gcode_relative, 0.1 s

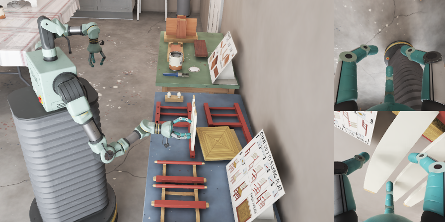R 599 -382 146, 80 -60 1, 60 80 1, 86, tips 0 -52 147, 43 25 147, -43 26 147. L 402 440 253, 0 0 -100, 86 -50 0, 53, tips 0 34 147, 30 -17 146, -30 -17 146. Base. Camera -293 -1542 1244, 45 70 -56, 85 -53 2

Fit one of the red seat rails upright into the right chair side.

T1 G91 G1 X-12.7 Y-13.4 Z-2.1 A2.3 B3.6 C0.1 S65.3
T1 M100 (thumb) 0.0 2.7 0.2
T1 M100 (index) -2.4 -1.2 0.0
T1 M100 (middle) 2.3 -1.2 0.1
T2 G91 G1 X-0.1 Y0.3 Z-0.1 A0.0 B0.0 C0.0 S53.3
